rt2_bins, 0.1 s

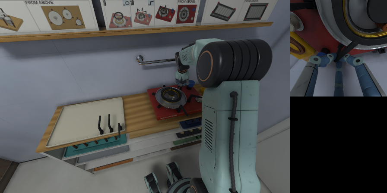R 508 -310 119, 14 -35 -92, 94 35 1, 3, tips 0 -14 147, 5 5 145, -6 5 144. Base. Head -23 45. Camera 58 179 584, 65 -27 -71, -39 -92 0

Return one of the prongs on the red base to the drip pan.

0 128 128 128 128 128 128 255 128 121 131 134 133 133 122 132 133 128 128 128 128 128
